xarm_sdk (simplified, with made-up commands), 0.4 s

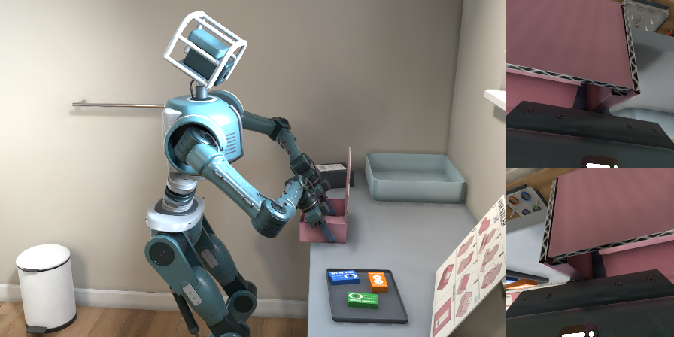R 462 -65 824, 56 -2 -83, 4 100 0, 10. L 472 159 825, 58 -1 -81, 4 100 1, 9. Base. Camera 389 -1756 1599, -10 95 -31, 99 11 0
right.set_servo_cartesian([461.7, -65.4, 823.5, 179.7, 34.4, 177.3])
right.set_gripper_position(74)
left.set_servo_cartesian([472.1, 159.5, 825.4, 179.0, 35.5, 177.0])
left.set_gripper_position(73)
base.move(0.0, 0.0, 0.0)

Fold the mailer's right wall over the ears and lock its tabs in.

right.set_servo_cartesian([491.3, -77.5, 824.1, 179.3, 34.6, 178.0])
right.set_gripper_position(60)
left.set_servo_cartesian([515.0, 137.2, 827.1, 179.3, 35.6, 178.6])
left.set_gripper_position(60)
